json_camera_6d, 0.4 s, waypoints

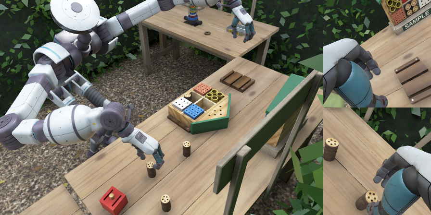R -48 212 1000, 7 73 68, 87 29 -40, 47, tips 21 24 153, 30 92 155, 6 91 155. L 459 -409 1422, 8 73 68, -68 -46 57, 51, tips 21 -23 153, 30 -94 155, 6 -94 154. Camera 940, -7 -73 -68
{"right": {"position": [-0.048, 0.212, 1.000], "rotation": [0.495, -0.620, 0.609, 0.866, 0.294, -0.405], "gripper": 0.047, "thumb": [0.021, 0.024, 0.153], "index": [0.030, 0.092, 0.155], "middle": [0.006, 0.091, 0.155]}, "left": {"position": [0.459, -0.409, 1.422], "rotation": [-0.727, 0.505, -0.465, -0.682, -0.456, 0.572], "gripper": 0.051, "thumb": [0.021, -0.023, 0.153], "index": [0.030, -0.094, 0.155], "middle": [0.006, -0.094, 0.154]}}

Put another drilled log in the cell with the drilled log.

{"right": {"position": [-0.046, 0.236, 1.022], "rotation": [0.496, -0.617, 0.611, 0.865, 0.291, -0.407], "gripper": 0.045, "thumb": [0.021, 0.026, 0.153], "index": [0.030, 0.090, 0.155], "middle": [0.006, 0.090, 0.154]}, "left": {"position": [0.458, -0.409, 1.421], "rotation": [-0.727, 0.505, -0.464, -0.682, -0.456, 0.572], "gripper": 0.051, "thumb": [0.021, -0.022, 0.153], "index": [0.030, -0.094, 0.155], "middle": [0.006, -0.094, 0.154]}}
